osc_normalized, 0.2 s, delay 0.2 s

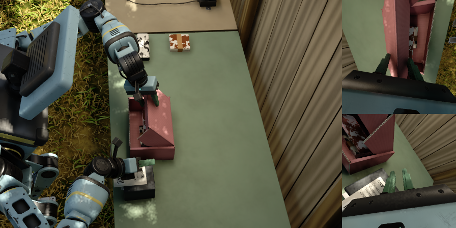R 544 -188 139, 82 33 -46, 57 -38 73, 20. L 567 40 176, 31 -10 -95, -90 29 -32, 46. Base. Camera 439 -970 1541, 12 57 -81, 99 -12 6

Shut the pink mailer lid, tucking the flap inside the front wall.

[-0.001, -0.004, -0.004, -0.111, -0.067, 0.192, 0.64, -0.029, 0.006, -0.034, -0.011, -0.033, 0.003, 0.18, 0.000, 0.000, 0.000]
